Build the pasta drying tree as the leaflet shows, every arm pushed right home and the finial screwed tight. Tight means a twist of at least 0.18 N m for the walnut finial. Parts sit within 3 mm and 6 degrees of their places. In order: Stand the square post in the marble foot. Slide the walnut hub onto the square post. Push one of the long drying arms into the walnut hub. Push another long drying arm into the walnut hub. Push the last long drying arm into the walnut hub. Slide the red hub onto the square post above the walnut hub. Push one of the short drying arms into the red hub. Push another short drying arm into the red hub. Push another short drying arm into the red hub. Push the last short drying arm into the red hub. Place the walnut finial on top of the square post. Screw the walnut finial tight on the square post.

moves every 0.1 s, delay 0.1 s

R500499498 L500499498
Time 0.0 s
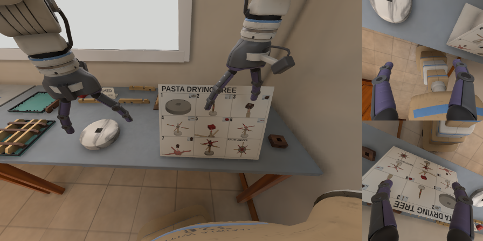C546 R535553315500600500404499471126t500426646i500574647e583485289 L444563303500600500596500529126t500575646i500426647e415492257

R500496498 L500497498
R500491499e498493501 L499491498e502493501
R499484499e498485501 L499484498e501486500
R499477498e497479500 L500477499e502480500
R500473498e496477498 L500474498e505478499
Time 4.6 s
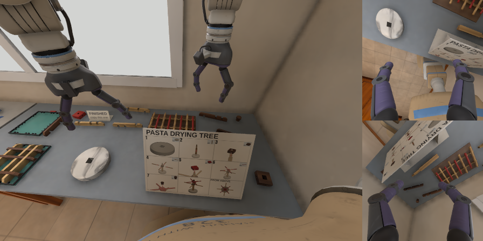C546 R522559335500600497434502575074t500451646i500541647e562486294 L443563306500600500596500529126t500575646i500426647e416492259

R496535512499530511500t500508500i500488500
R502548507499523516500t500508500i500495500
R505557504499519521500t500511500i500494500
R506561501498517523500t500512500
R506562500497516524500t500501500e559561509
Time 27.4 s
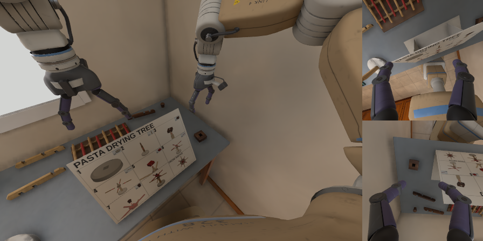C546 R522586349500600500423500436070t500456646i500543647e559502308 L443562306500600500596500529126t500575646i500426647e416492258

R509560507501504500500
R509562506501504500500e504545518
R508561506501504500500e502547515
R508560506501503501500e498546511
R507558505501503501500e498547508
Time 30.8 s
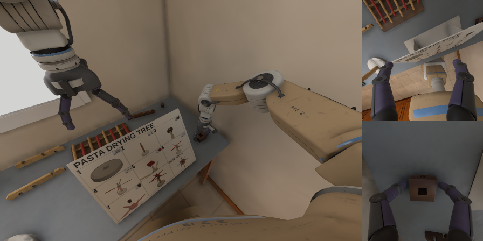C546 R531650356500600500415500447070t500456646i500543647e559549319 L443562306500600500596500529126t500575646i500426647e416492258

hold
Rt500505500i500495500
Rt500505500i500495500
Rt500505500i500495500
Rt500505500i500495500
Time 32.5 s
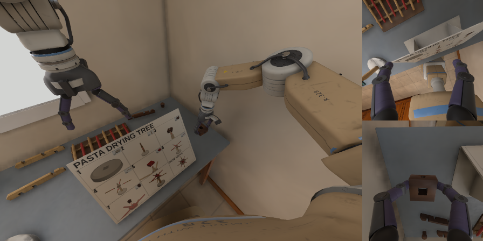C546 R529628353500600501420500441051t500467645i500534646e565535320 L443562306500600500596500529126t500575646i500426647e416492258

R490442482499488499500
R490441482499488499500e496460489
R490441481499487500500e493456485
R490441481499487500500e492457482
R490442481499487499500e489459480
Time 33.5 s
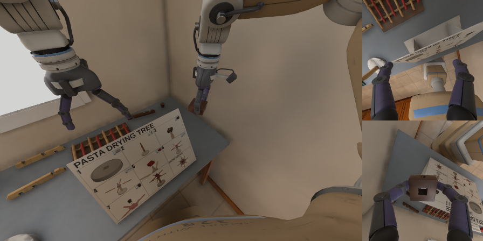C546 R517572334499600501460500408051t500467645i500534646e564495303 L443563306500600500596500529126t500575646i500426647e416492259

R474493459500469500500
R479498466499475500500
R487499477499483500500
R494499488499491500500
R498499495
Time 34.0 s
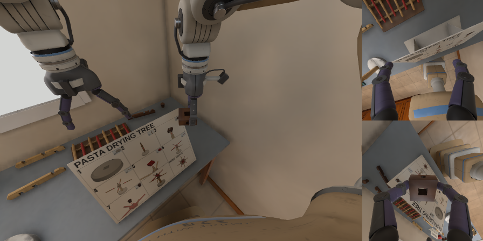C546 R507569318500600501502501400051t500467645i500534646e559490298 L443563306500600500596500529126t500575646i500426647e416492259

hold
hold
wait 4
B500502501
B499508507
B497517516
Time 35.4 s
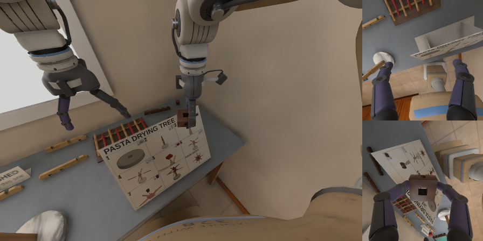C546 R506569317500600500503500400051t500467645i500534646e558490298 L442562306500600500596500529126t500575646i500426647e415492258

B487560557
B486563559
B485566562
B485566562
B485567563
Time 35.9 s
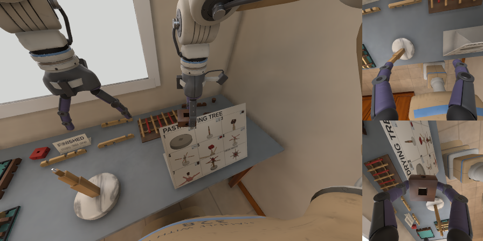C546 R507569318500600500503500400051t500467645i500534646e559490298 L443563306500600500596500529126t500575646i500426647e416492258

B486562560
B487560557
B488557553
B489551548
B491545542
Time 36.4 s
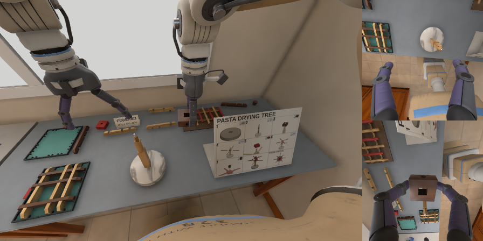C546 R507569318500600500503500400051t500467645i500534646e560490298 L443563306500600500596500529126t500575646i500426647e417492259

B493536534
R504499500500500501500 B494528526
B496520519
B498509509
R501499500
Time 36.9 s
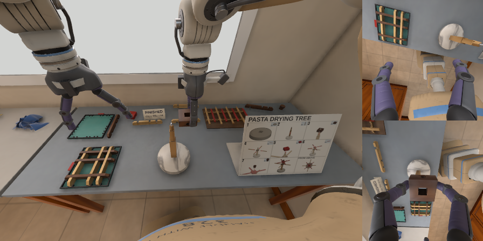C546 R508569318500600500503500400051t500467645i500534646e561490299 L443563306500600500596500529126t500575646i500426647e418492259

hold
hold
hold
hold
hold
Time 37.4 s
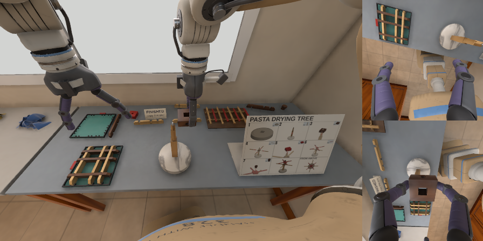C546 R507569318500600500503500400051t500467645i500534646e559490298 L443563306500600500596500529126t500575646i500426647e416492258

hold
R495503502
R487507505
R477513509500501500500
R471517512500501501500
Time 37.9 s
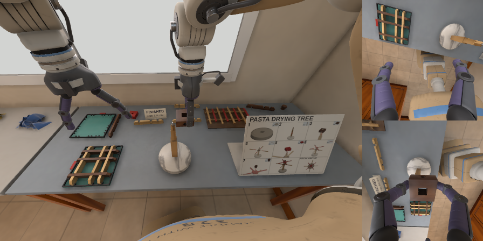C546 R504571319500600500503500400051t500467645i500534646e556491299 L443562306500600500596500529126t500575646i500426647e416492259

R475515510
R483510507501501501500
R492504503
R498500500
hold
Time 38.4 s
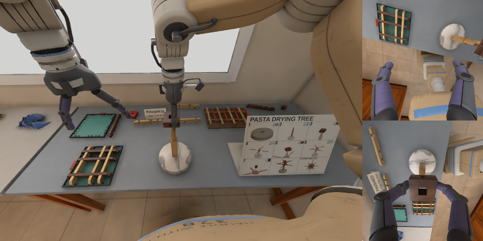C546 R494578324499600500501500400051t500467645i500534646e545496301 L443563306500600500596500529126t500575646i500426647e416492258

hold
hold
hold
hold
R501501499
R502504500
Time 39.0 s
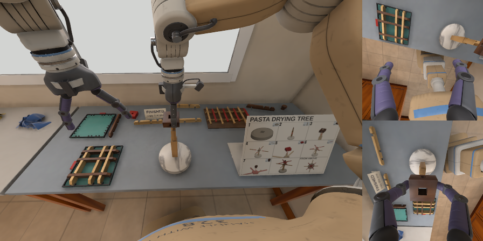C546 R494578324499600500501500400051t500467645i500534646e545496301 L443563306500600500596500529126t500575646i500426647e416492259

R502511500
R502517499
R501521499
R501521499
R501516498
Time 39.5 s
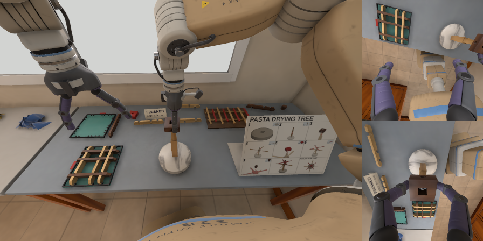C546 R494586325499600500501500400051t500467645i500534646e545500304 L443563306500600500596500529126t500575646i500426647e416492259

R501509498
R500504499
R500502499
hold
hold
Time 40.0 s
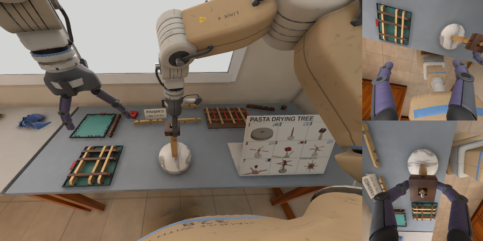C546 R494591325499600500501500400051t500467645i500534646e545504306 L443562306500600500596500529126t500575646i500426647e416492258

hold
R501506499499500500500
R501514499
R501520499
R501522498
R500523498
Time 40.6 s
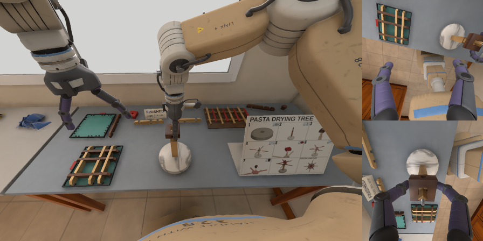C546 R494597325499600499501499400051t500467645i500534646e544507308 L443563306500600500596500529126t500575646i500426647e416492258

R500521498
R501513499
R501506499500499501500
hold
hold
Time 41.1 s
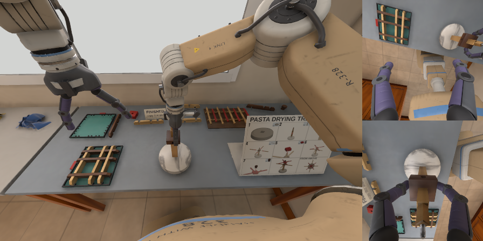C546 R494606325499600499502499400051t500467645i500534646e544513310 L443563306500600500596500529126t500575646i500426647e416492258

hold
Rt500528491i500459484 Lt500495500i500506500
Rt500510498i500485497 Lt500488500i500512500
Rt500499500i500501500 Lt500488500i500512500
Rt500497500i500503500 Lt500490500i500511500
Rt500495500i500504500 Lt500493500i500511500
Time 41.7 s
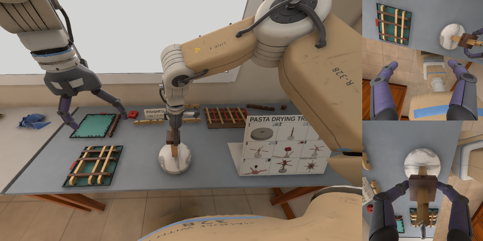C546 R494606325498600499502499400055t500465645i500536646e544513311 L443563306500600500596500529108t500562646i500438647e416492259

Rt500489500i500510500 Lt500495500i500511500
Lt500495500i500511500
Rt500494500i500506500 Lt500494500i500511500
R501499499i500501500 Lt500493500i500511500
Lt500492500i500511500
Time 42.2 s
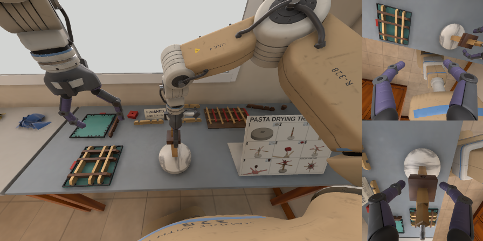C546 R494606325498600499502499400075t500454645i500545646e544513311 L443562306500600500596500529082t500553646i500455647e416492258

Lt500492500i500512500
Rt500500501 Lt500492500i500512500
Lt500492500i500512500
Lt500492500i500513500
Lt500489500i500512500
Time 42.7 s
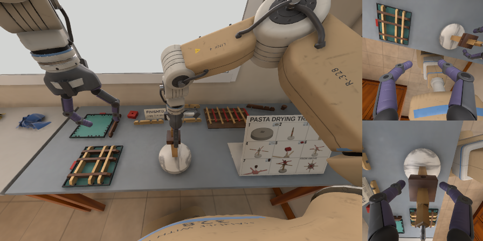C546 R494606325498600499502499400075t500454646i500545647e544513311 L443563306500600500596500529052t500540646i500472647e416492258

Lt500488500i500506500
Lt500487500i500505500
Lt500487500
Lt500492497i500514495
Lt500495500i500501500
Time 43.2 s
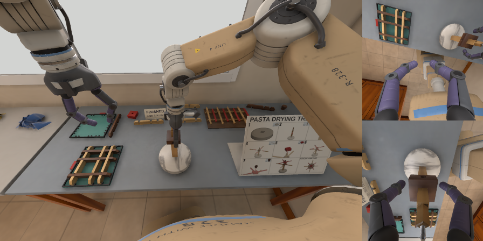C546 R494606325498600499502499400075t500454646i500545647e544513311 L443563306500600500596500529023t500521646i500482647e416492258

L500499499500499500500
R500497498 L497500500501494500500t500499501i500494502
R500495498 L492501502501487501500e499498498
R500492499 L485502505502477501500e500494494
R501489499 L480503507504467502500e499493493
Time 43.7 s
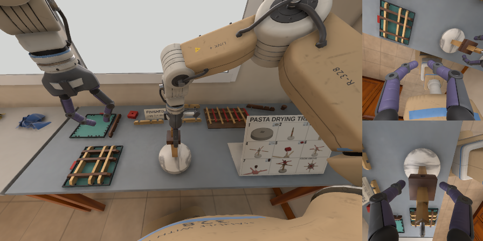C546 R494605325498600499502499400075t500454646i500545647e544513310 L440563307499600501591500542019t500518646i500482647e416492258

R501488498 L477504508505462502500e497495494
R501487499 L475505510505459501500e494500498
R500488499 L474505510506458500500
R500487499 L474505510506458500500e491507503
R500487498 L474505510506459500500e493507503
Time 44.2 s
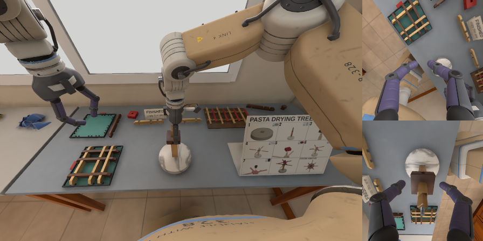C546 R494599325498600499502499400075t500454646i500545647e545509309 L427566313495600507541496591020t500518646i500482647e412491256

R501487498 L475504510507459500500
R501487499 L475504510508459499500
R501487499e497492494 L475505510508459498500e492507505
R501488499 L475505510508459498500e494507504
R501488499 L476504510509460498500e493509505
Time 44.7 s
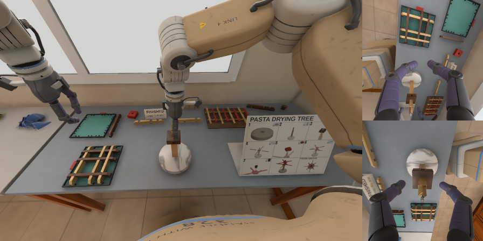C546 R494593325498600499502499400075t500454646i500545647e546505307 L413569320490599513467484593020t500518646i500482647e407494257

R501487499 L475505510509459497500
R501487499 L475505510509460496500
R501487499 L475504510510460496500
R501487498 L475504510511460495500
R501487498 L475505510511460495500
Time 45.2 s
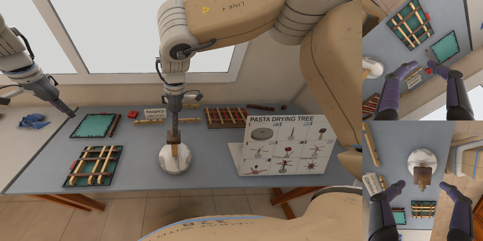C546 R494586325498600499502499400075t500454646i500545647e546501305 L399572326484597520412477541020t500518646i500482647e402500258

R501488499 L476505510511461494500e496510506
R501488499 L475505510512460494500e496509504
R501487499 L476504510512460493500e496511505
R501488498 L477504510512462493500
R502489499 L478504509512466493500
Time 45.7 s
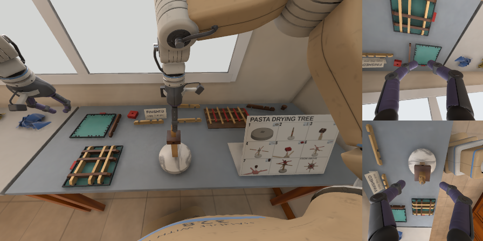C546 R494580325498600499502499400075t500454646i500545647e546498302 L385576333479594526406488468020t500518646i500482647e397505260

R502491499 L484503506509474495500
R501494499 L490501503506483497500
R501497499 L496499501503491499500
hold
hold
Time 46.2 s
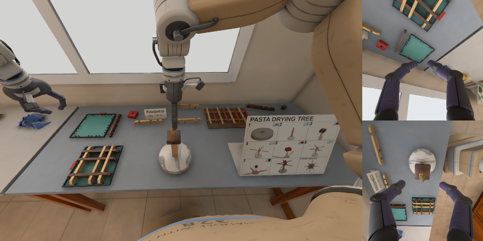C546 R494577325498600499502499400075t500454646i500545647e546496301 L378577336476593529423500436020t500518646i500482647e395510262

hold
R502499498
L502498498
L503497497
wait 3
B501498497
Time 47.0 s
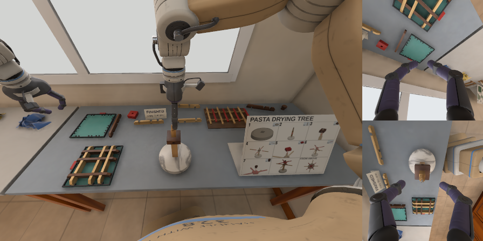C546 R494577325498600499502499400075t500454646i500545647e546496301 L379577335476593529423500436020t500518646i500482647e395510261

B503490487
B505480474
B508470462
B511461451
B512454441
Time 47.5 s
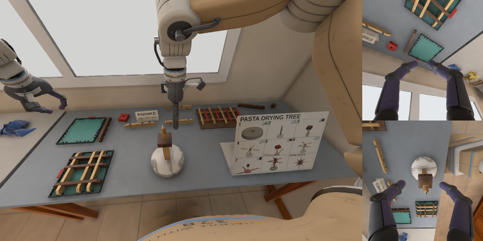C546 R495577325498600499502499400075t500454646i500545647e548497302 L380577336476593529423500436020t500518646i500482647e398510263

B513447432
L501498497501500500500 B513443427
B514440424
L502498497 B514440423
B514441425
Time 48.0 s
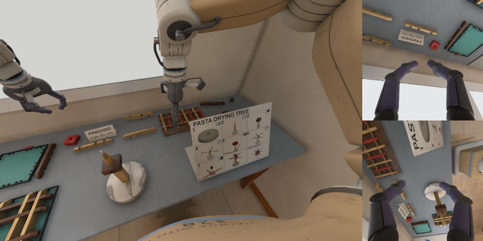C546 R495577324498600499502499400075t500454646i500545647e547496301 L379577335476593529423500436020t500518646i500482647e395509261

B514444429
B513447434
B511455443
B509463453
B507473465
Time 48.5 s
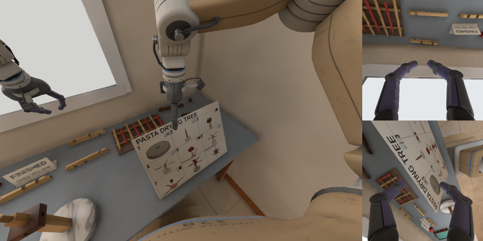C546 R494577324498600499502499400075t500454646i500545647e546496300 L379577335476593529423500436020t500518646i500482647e394509260

B505483478
B502492490
hold
hold
hold
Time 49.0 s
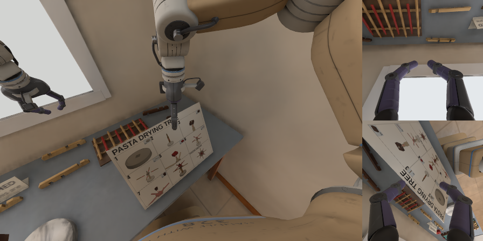C546 R494577324498600499502499400075t500454646i500545647e546496300 L378577335476593529423500436020t500518646i500482647e394510260

hold
L503506499
L502515499
L502529499
L503542500
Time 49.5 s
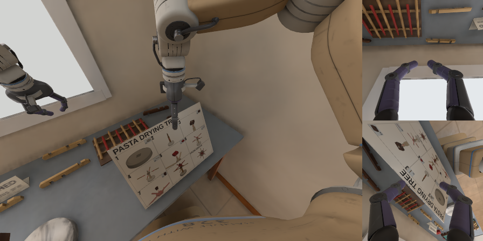C546 R494577325498600499502499400075t500454646i500545647e546496301 L379580335476593529423500436020t500518646i500482647e394511261

L504550501
L504553501500501500500
L504555500
L504554500
L504553500e505533510
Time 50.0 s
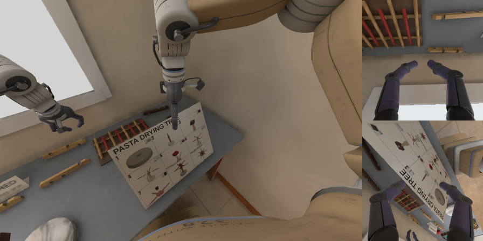C546 R494577325498600499502499400075t500454646i500545647e546496301 L380607336477593529422500437020t500518646i500482647e390526265

L504553501e508533511
L503550501e509537507
L504547501501501500500e509539505
L503534500
L502520500
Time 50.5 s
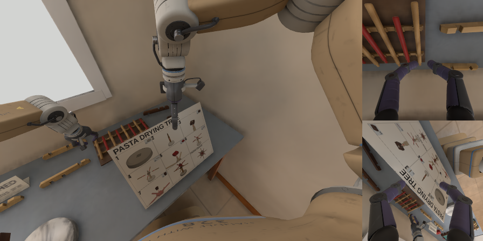C546 R494577324498600499502499400075t500454646i500545647e546496301 L381636337477593529422500437020t500518646i500482647e393544269

L501509499
hold
hold
hold
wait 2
L502497500
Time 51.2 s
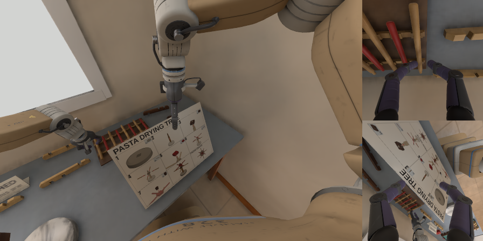C546 R494577325498600499502499400075t500454646i500545647e546496301 L382642338477593529422500438020t500518646i500482647e395549269

hold
L502498499
hold
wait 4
L505500498500500501500
L507502498500501501500
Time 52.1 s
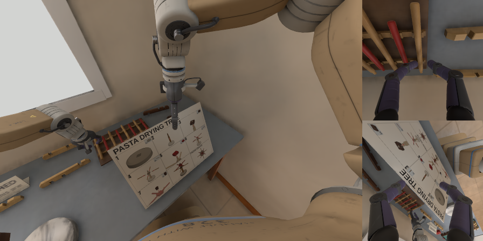C546 R494577324498600499502499400075t500454646i500545647e546496301 L382641338477593529422500438020t500518646i500482647e395549269

L507508498
L505512498
L504513498
L502509498
L501505498
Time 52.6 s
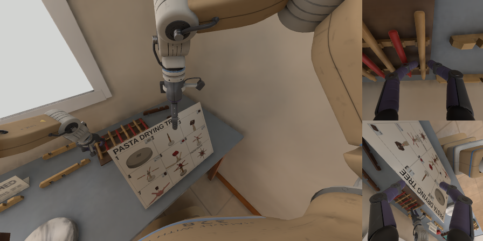C546 R494577324498600499502499400075t500454646i500545647e546496301 L384647338477593529421500438020t500518646i500482647e397552270

hold
hold
hold
Rt500511500i500488500 Lt500495500i500505500
hold
Rt500511500i500488500 Lt500495500i500505500
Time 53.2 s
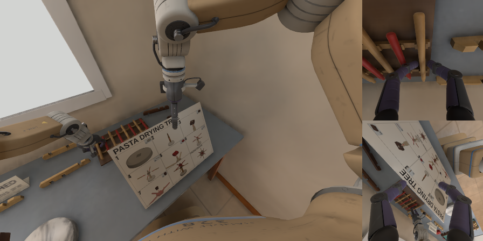C546 R494577325498600499502499400064t500460647i500540647e546496301 L384648338477593530421500438015t500516646i500484647e397554270

Rt500512500i500488500 Lt500495500i500505500
Rt500512500i500488500 Lt500499499i500502499
Rt500513500i500488500 Lt500487494i500520491
Rt500505499i500494499 Lt500476486i500536477
Rt500516494i500478492 Lt500468479i500544466
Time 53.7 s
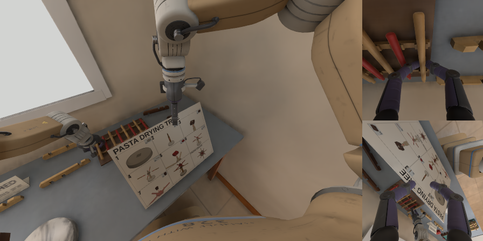C546 R494577324498600499502499400028t500478647i500522647e546496301 L384648338477593530421500438007t500512646i500488646e398554270

Rt500506498i500492498 Lt500469480i500543467
Rt500516494i500479491 Li500542469
Rt500501501i500498501 Lt500475484i500535473
Rt500493503i500509504
Lt500503504i500497504
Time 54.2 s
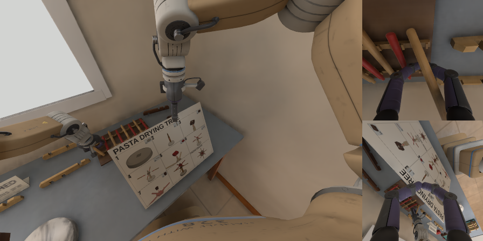C546 R494577324498600499502499400000t500490643i500506642e546496301 L384648338477593530421500438000t500506642i500496642e398554270

Lt500508504
Li500498504
Lt500498500i500501500
Lt500482492i500521488
Lt500471484i500536474
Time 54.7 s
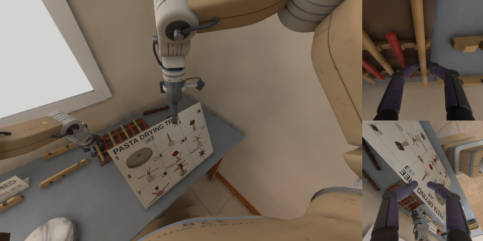C546 R494577324498600499502499400019t500482646i500517646e546496301 L384648338477593530421500438000t500510646i500494646e398554270

Lt500469479i500540466
Li500539468
hold
hold
hold
hold
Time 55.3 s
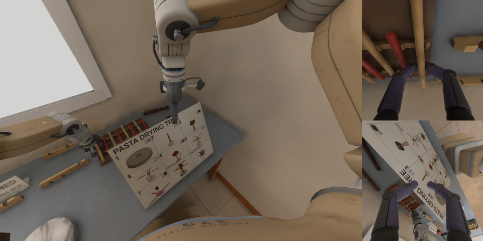C546 R494577324498600499502499400019t500482646i500517646e546496301 L384648338477593530421500438000t500504644i500497644e398554270

L501498498
L500498497
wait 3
Lt500478485i500533475
Lt500494495i500512491
Lt500511501i500490501
